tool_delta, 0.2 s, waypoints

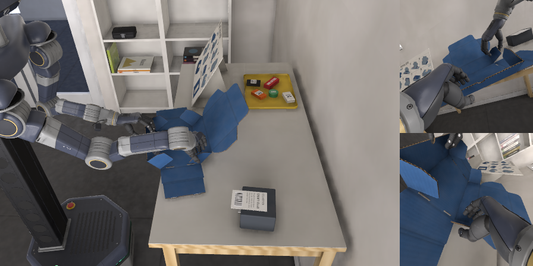R -52 902 928, 33 94 5, -7 -3 100, 36, tips 15 21 124, 21 73 126, 4 73 125, -13 73 122, -27 75 109. L -262 918 1073, 58 80 -17, -81 57 -13, 37, tips 15 -21 124, 21 -73 126, 4 -73 125, -12 -73 122, -28 -75 109. Base. Camera 1768, -3 65 76, 100 5 0

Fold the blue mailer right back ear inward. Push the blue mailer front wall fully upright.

R500500501500500500500t500500500i500500499m500500500r500500500l500500500 L499500504500500500499t500500500r500500500l500501500 B500500500
